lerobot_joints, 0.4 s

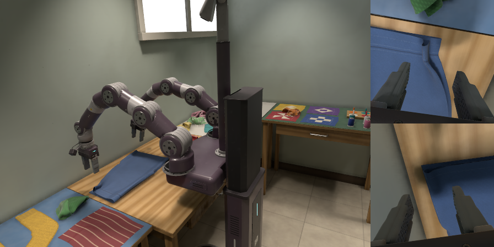R joints -2 53 10 63 0 40 -88, 639 -174 903, 24 0 -97, -97 0 -24, 56. L joints 8 48 1 83 1 45 -99, 552 252 913, 4 -1 -100, 100 -2 4, 61. Torso joints 690. Base. Camera -460 898 1485, 53 -79 -32, -84 -54 -7
{"right_j1.pos": -1.5, "right_j2.pos": 52.7, "right_j3.pos": 9.9, "right_j4.pos": 63.1, "right_j5.pos": -0.3, "right_j6.pos": 40.2, "right_j7.pos": -88.1, "right_grip.pos": 59, "left_j1.pos": 7.7, "left_j2.pos": 48.1, "left_j3.pos": 1.3, "left_j4.pos": 83.3, "left_j5.pos": 1.0, "left_j6.pos": 44.7, "left_j7.pos": -99.3, "left_grip.pos": 65, "t1.pos": 689.8, "forward.pos": 0.0, "left.pos": 0.0, "turn_left.pos": 0.0}

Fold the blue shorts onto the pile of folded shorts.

{"right_j1.pos": -1.5, "right_j2.pos": 52.7, "right_j3.pos": 9.9, "right_j4.pos": 63.1, "right_j5.pos": -0.3, "right_j6.pos": 40.3, "right_j7.pos": -88.1, "right_grip.pos": 59, "left_j1.pos": 7.7, "left_j2.pos": 47.1, "left_j3.pos": 2.8, "left_j4.pos": 86.0, "left_j5.pos": 1.0, "left_j6.pos": 41.7, "left_j7.pos": -98.9, "left_grip.pos": 44, "t1.pos": 689.8, "forward.pos": 0.1, "left.pos": 0.0, "turn_left.pos": 0.0}
